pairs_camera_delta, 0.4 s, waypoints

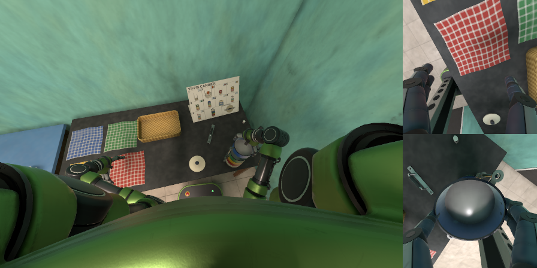R 242 67 753, 0 44 90, 74 61 -30, 112, tips 0 -65 146, 12 64 147, -12 64 147. L -497 208 786, 0 43 90, 24 -87 42, 126, tips 0 75 145, 12 -74 147, -12 -74 147. Base. Camera 1002, 0 -43 -90

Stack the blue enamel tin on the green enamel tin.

R: position x=+0 y=+5 z=+10 grip=-14 thumb thumb_x=+0 thumb_y=+23 thumb_z=+3 index index_x=+0 index_y=-20 index_z=+2 middle middle_x=+0 middle_y=-22 middle_z=+2 | L: position x=+0 y=+0 z=+0 | base forward=+0 left=+0 turn_left=+0.0
